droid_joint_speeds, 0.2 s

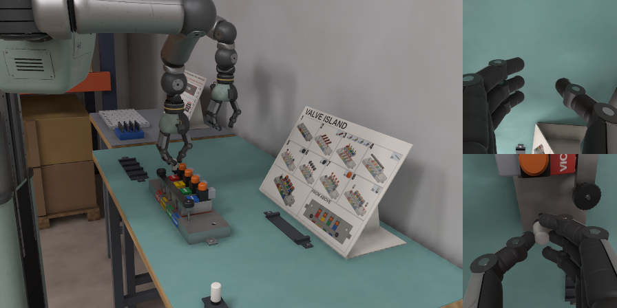R joints 93 -14 -113 96 -66 0 -1, 352 129 100, 0 0 -100, -94 -34 0, 14, tips 0 -14 145, 23 8 145, 0 17 148, -23 9 145. L joints 105 53 -123 100 -68 6 -23, 517 347 154, -1 0 -100, 93 36 0, 37, tips 0 28 145, 23 -27 147, 0 -26 147, -23 -26 147. Torso joints 868. Base. Camera 399 -1098 534, 10 94 -32, 100 -9 4

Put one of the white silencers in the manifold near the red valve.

[0.00, 0.00, 0.00, 0.00, 0.00, 0.00, 0.00, 1.00, 0.000, 0.000, 0.000, 0.000, 0.000, 0.000, 0.000, -0.007, 0.000, 0.000, -0.007, 0.001, 0.00, 0.00, 0.00, 0.00, 0.00, 0.00, 0.00, 0.71, 0.000, 0.000, 0.000, 0.000, 0.000, 0.000, 0.000, 0.000, 0.000, 0.000, 0.000, 0.000, 0.000, 0.000, 0.000, 0.00]
